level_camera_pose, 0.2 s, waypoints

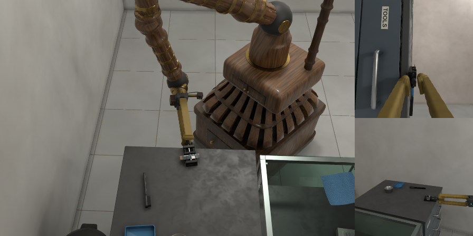R 10 1265 947, 11 0 -99, 16 -99 2, 18. Camera 1281, -2 77 64, 100 2 0
R502816487511500401516401502018

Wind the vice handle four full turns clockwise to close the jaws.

R502816487512499401551414506018
